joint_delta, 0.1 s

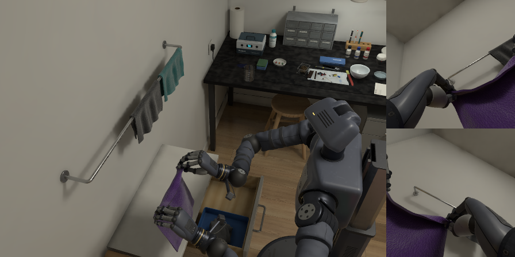R joints 61 2 -73 105 -49 -73 77, 560 141 485, 96 24 -17, 17 0 98, 0, tips 16 40 125, 22 53 126, 4 49 126, -13 47 122, -27 49 109. L joints 47 88 -57 125 -57 -45 136, 560 345 484, 98 -13 -17, -18 0 -98, 0, tips 15 -39 125, 22 -52 126, 5 -51 126, -13 -46 122, -28 -49 110. Torso joints 634. Base. Camera 193 915 1458, 27 -68 -68, -95 -32 -6

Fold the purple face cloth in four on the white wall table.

R490488521524555468455500t506544472i496473486m502485491l500500500 L509525510527595538446500t506455472i496528485m499513493r500500500l500500500 B500500500
